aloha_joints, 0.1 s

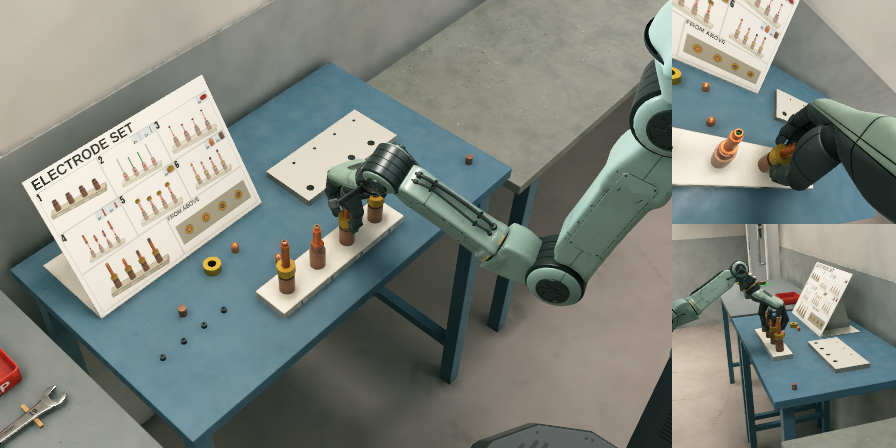R joints -16 8 109 -24 -89 37, 591 76 91, -1 0 -100, 89 -45 -1, 33, tips 19 28 149, 31 80 150, 8 80 150, -14 51 68. Torso joints 734. Base. Camera -164 1037 1402, 43 -52 -74, -77 -63 0
[-0.283, 0.131, 1.910, -0.422, -1.549, 0.644, 0.29, 0.019, 0.028, 0.149, 0.031, 0.080, 0.150, 0.008, 0.080, 0.150, -0.014, 0.051, 0.068, 0.734, 0.000, 0.000, 0.000]

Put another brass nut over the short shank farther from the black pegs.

[-0.195, 0.093, 1.961, -0.210, -1.443, 0.312, 0.37, 0.019, 0.023, 0.149, 0.031, 0.086, 0.150, 0.008, 0.085, 0.150, -0.014, 0.049, 0.074, 0.734, 0.000, 0.000, 0.000]
